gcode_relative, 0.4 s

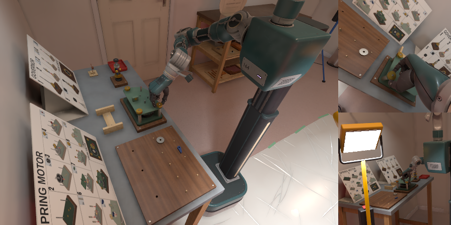R 430 -140 93, -1 0 -100, 99 17 -1, 15, tips 14 25 124, 15 65 126, 7 45 70, -10 43 61, -22 41 55. Base. Camera 658 471 671, -30 -65 -70, -93 36 7

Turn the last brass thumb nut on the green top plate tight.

G91 G1 X0.0 Y0.5 Z0.1 A0.0 B0.0 C0.0 S12.9
M100 (thumb) -17.9 6.3 0.0
M100 (index) 17.3 -5.6 0.0
